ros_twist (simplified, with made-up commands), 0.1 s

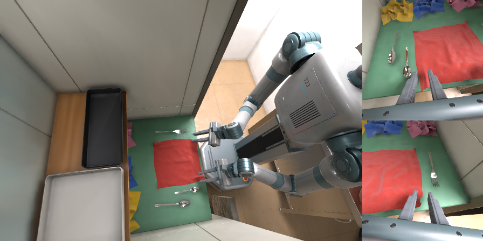R 453 -44 853, 61 -17 -78, -27 -96 1, 30. L 455 185 855, 63 1 -78, 0 -100 -1, 30. Base. Camera 696 257 1850, -16 -38 -91, -98 13 12

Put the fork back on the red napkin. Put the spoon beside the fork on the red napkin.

right_twist: {linear: {x: 0.108, y: -0.054, z: 0.036}, angular: {x: -0.03, y: 0.37, z: 0.15}}
right_gripper: {position: 0.030}
left_twist: {linear: {x: 0.123, y: 0.088, z: 0.044}, angular: {x: 0.10, y: 0.36, z: 0.04}}
left_gripper: {position: 0.030}
cmd_vel: {linear: {x: 0.000, y: 0.000}, angular: {z: 0.00}}
